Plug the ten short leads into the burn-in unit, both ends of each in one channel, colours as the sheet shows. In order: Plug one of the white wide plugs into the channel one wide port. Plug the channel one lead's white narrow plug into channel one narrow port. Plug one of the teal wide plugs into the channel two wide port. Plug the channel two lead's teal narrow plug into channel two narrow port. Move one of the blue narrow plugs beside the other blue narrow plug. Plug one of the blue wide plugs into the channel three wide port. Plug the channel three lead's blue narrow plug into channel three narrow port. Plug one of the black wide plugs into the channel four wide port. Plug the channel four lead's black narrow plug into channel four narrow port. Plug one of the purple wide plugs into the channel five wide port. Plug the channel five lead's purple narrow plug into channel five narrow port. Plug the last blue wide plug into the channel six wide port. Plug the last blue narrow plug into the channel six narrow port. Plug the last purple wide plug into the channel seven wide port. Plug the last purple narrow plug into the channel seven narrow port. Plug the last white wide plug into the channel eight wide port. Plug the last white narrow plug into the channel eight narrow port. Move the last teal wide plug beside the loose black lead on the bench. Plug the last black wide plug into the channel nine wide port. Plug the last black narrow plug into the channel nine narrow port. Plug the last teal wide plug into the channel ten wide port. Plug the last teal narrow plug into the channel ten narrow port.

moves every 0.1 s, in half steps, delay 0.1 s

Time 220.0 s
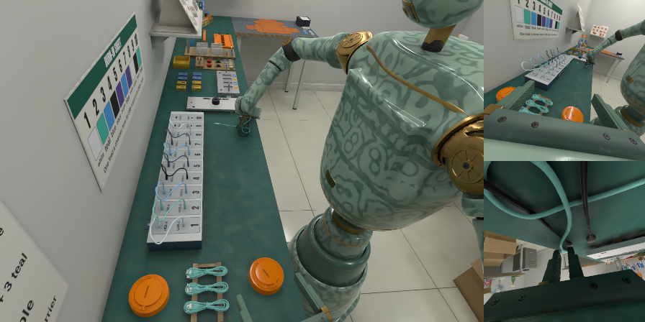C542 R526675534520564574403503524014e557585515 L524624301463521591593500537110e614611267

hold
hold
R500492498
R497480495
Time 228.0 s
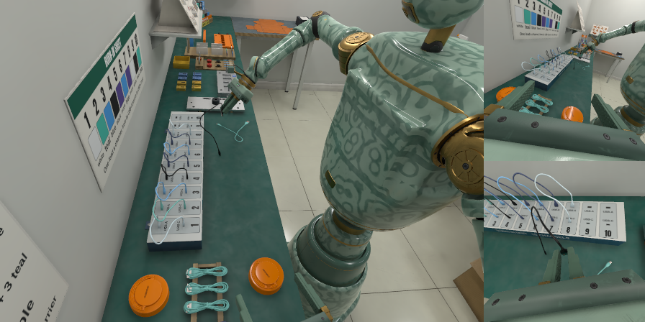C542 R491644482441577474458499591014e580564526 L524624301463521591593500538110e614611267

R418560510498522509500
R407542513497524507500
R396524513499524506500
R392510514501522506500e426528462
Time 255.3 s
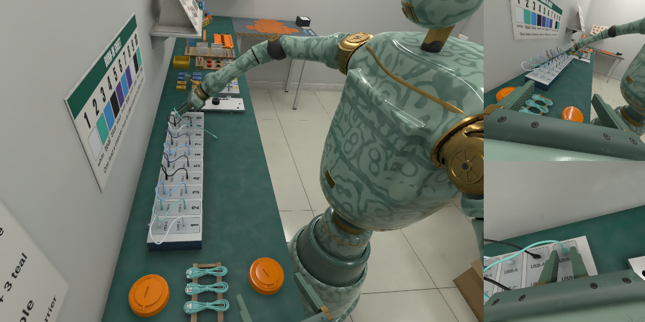C542 R445658504429570493490500600023e542577508 L524624301463521591593500538110e614611267

R553432500499500496500
R575444485502498481500
R593464469504496462500
R602496452505494448500
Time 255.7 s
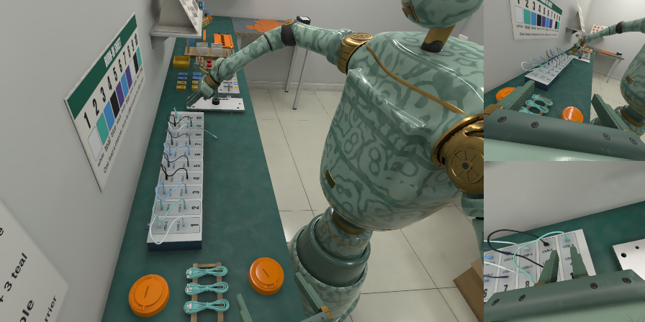C542 R457648503435576494490500600023e552571516 L524624301463521591593500537110e614611267

R602524444503492442500
R600542442502494438500
R592552444503494440500
R571558453503494450500
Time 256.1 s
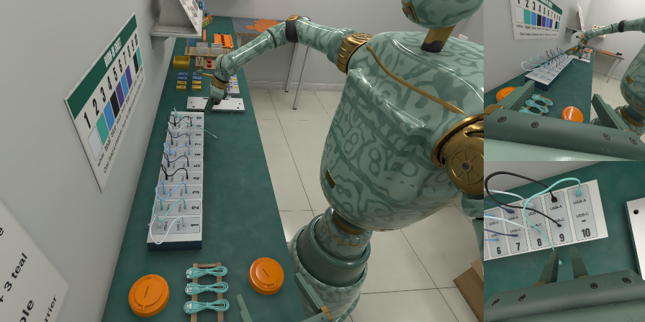C542 R479654490475597494487503599023e553568516 L524624301463521591593500537110e614611267

R549558464502496463500
R524546478499498478500
R506530490500498490500
R500514498
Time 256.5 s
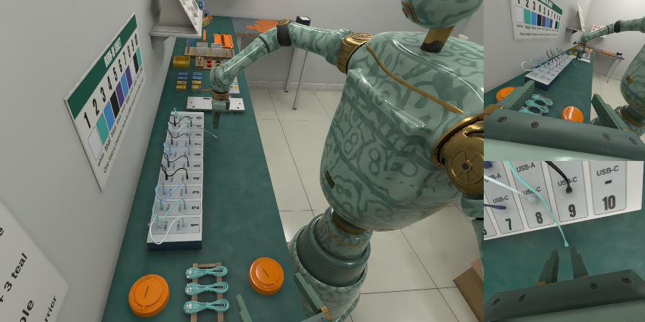C542 R485663485493600494486505599023e547570512 L524624301463521591593500537110e614611267

hold
hold
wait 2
R498518502494496501497
R499536504490492502500
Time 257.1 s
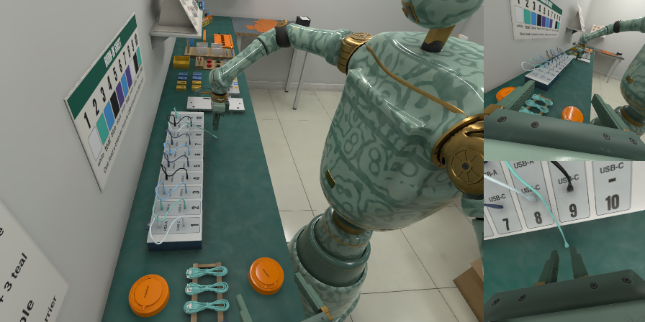C542 R485664485493600494485505599023e545572511 L524624301463521591593500537110e614611267

R498552502492492502500e487520487
R496552499496496501500
R497542497
R499526496
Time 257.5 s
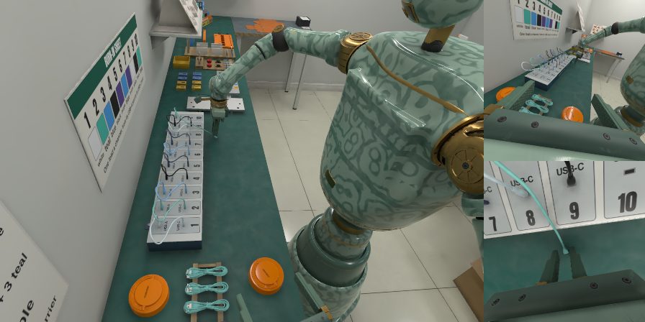C542 R485675485494599489481510598020e542576508 L524624301463521591593500538110e614611267

R500512498
hold
hold
hold
R500498500500500500480
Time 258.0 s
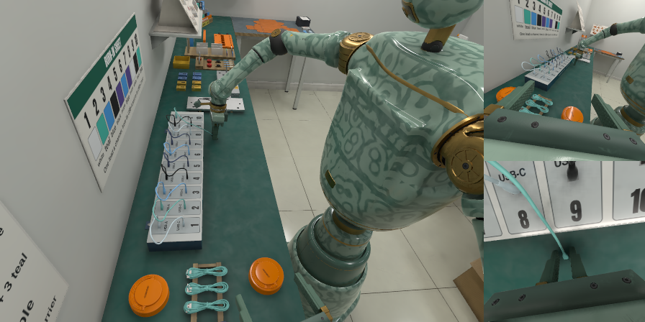C542 R484677485493599489481510598020e542577507 L524624301463521591593500537110e614611267

hold
hold
hold
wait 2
R501484504500500508500
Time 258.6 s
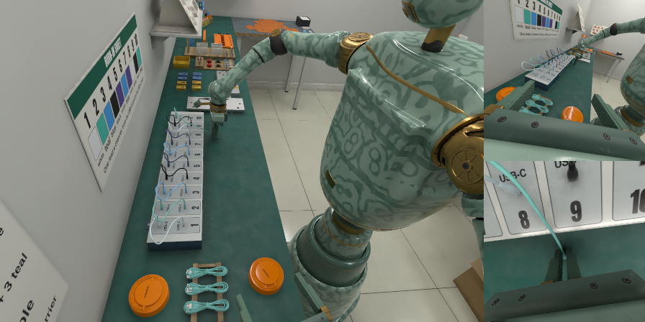C542 R484677485493599489481510598009e542577507 L524624301463521591593500537110e614611267

R500466510500502518500
R494442518499506533500
R487426525498508546500
R476422530497508552500
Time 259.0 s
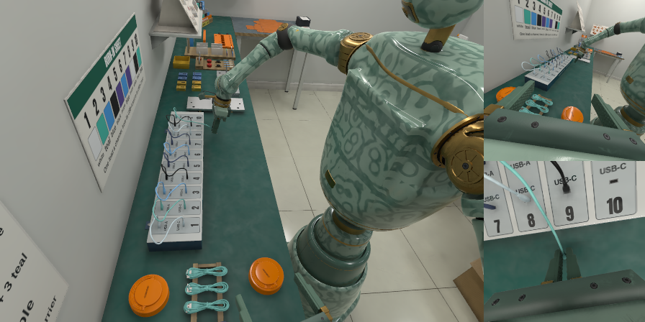C542 R483667488472595490483505598009e553572516 L524624301463521591593500537110e614611267

R465430535498508554500
R448446541498508554500
R434464546497506552500
R426480545498506548500
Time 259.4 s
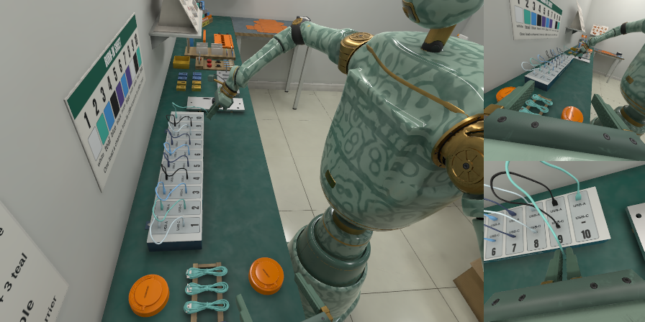C542 R475656495441581491486501599009e562570520 L524624301463521591593500538110e614611267

R427492541499506541500
R434506535499504533500
R441520530499502523500
R457528520499502513500
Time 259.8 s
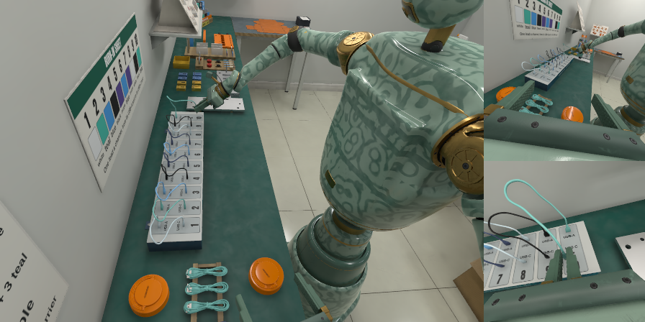C542 R460655503422562492489498599009e560577519 L524624301463521591593500538110e614611267

R477528509
R493520504
hold
hold
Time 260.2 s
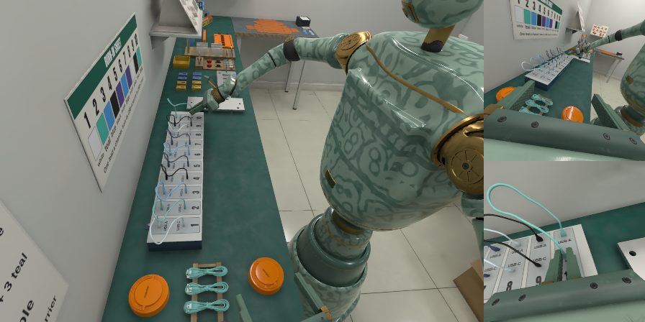C542 R456660505419559493490498599009e558585516 L524624301463521591593500537110e614611267

hold
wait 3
R500506500501502504500
R500512500501502506500
R500516502
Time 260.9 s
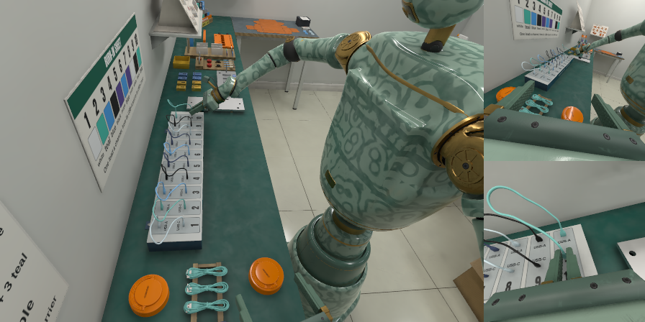C542 R455660505419558493490498599009e558586515 L524624301463521591593500537110e614611267

R500514502
R500512500
R500514500
hold
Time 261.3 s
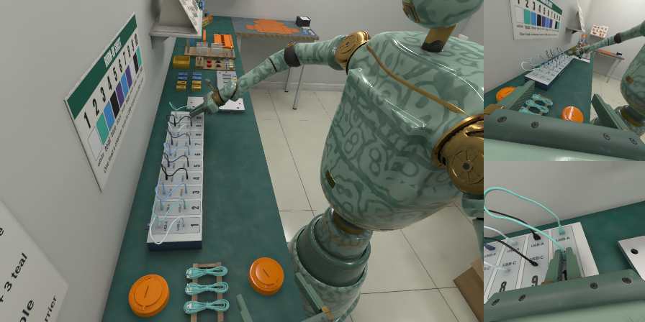C542 R455662505417556494491497600009e559591514 L524624300463521591593500537110e614611267

hold
R500514500
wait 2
R500514498
R500512498
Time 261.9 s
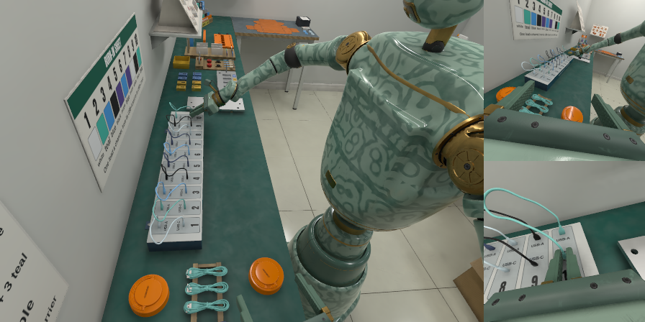C542 R455662505417556494491497599009e560591514 L524624300463521591593500537110e614611267

R500512500
R500508502
hold
R500510500
hold
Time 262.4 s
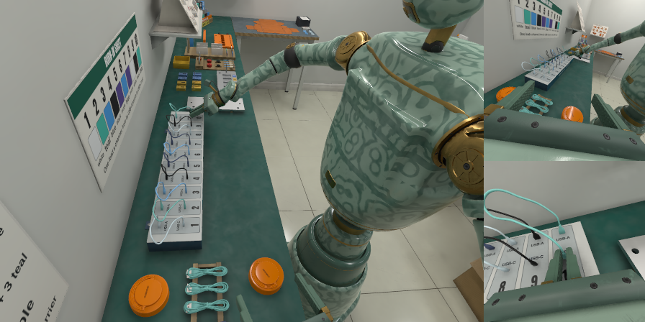C542 R455663505417556494490497599009e560591514 L524624300463521591593500537110e614611267

hold
R500516500
R500522500
R500526500
R500524502
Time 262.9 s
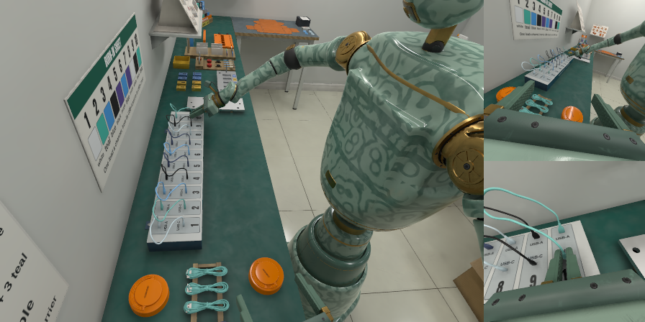C542 R455664505417556494491497600009e560592514 L524624300463521591593500537110e614611267

hold
hold
R500514500
R500504500
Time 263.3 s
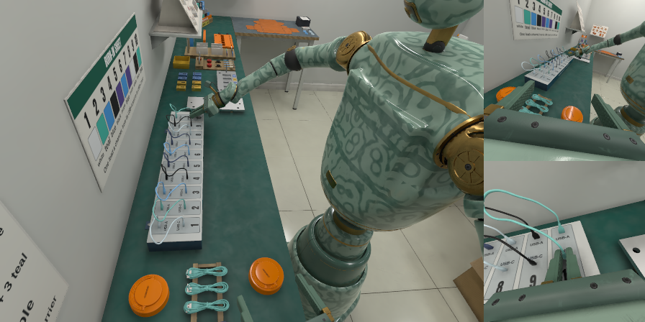C542 R455664505417555494491497600009e560593513 L524624300463521591593500538110e614611267

R500502500
hold
hold
R500502500500500500540
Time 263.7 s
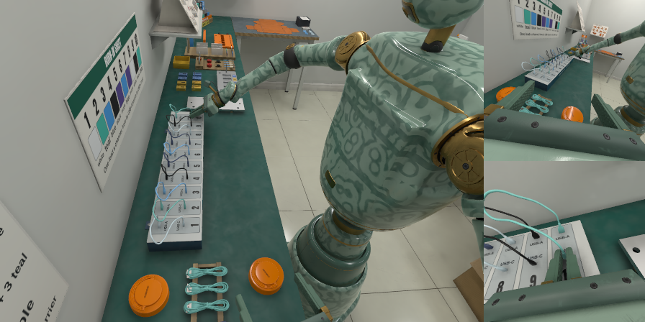C542 R455664505418556494490497600009e559592514 L524624301463521591593500538110e614611267

R500502500500500500540
R500502500500500500536
hold
R511492502500500498500
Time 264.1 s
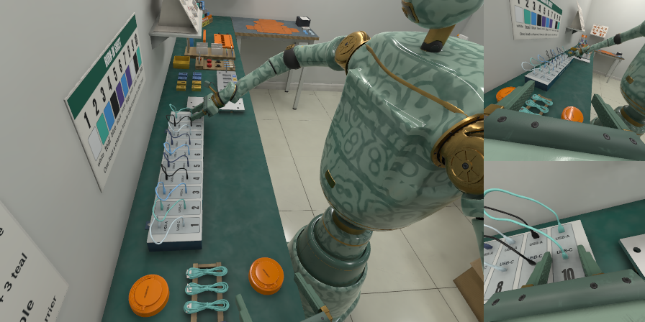C542 R455664505418556494490497599050e559592514 L524624301463521591593500537110e614611267

R527482502
R548466502501500494500
R571452498503500485500
R588442498503500477500
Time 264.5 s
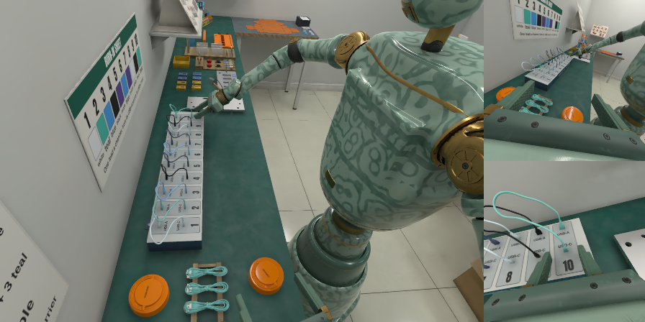C542 R464658505421560494491497600050e564581519 L524624301463521591593500537110e614611267

R594446499502500473500
R592454498502500471500
R583460495502498471500
R568466493502498475500
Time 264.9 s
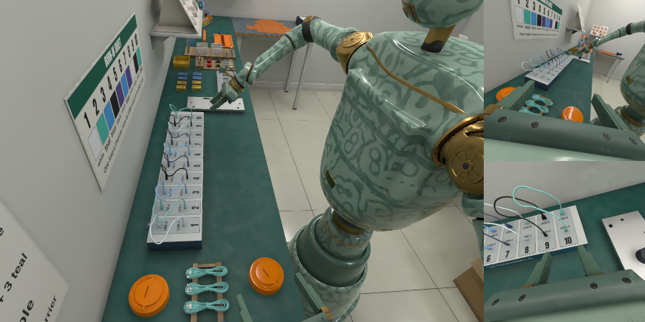C542 R481649505432574496491497600050e573568524 L524624301463521591593500537110e614611267

R548476493502498481500
R528486496501500487500
hold
R502498500
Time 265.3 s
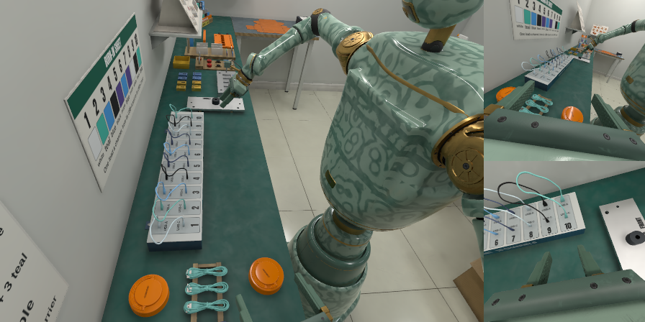C542 R490644504442581497490497600050e580562526 L524624301463521591593500537110e614611267

hold
hold
hold
hold
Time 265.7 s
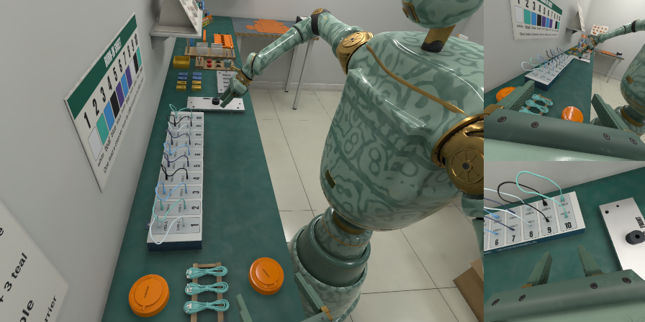C542 R490644504442581496490497600050e580562526 L524624301463521591593500537110e614611267

hold
hold
hold
hold
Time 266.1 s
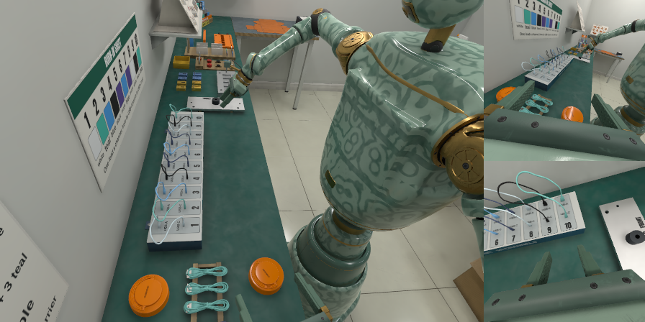C542 R490644504442581496490497600050e580562526 L524624301463521591593500537110e614611267

done
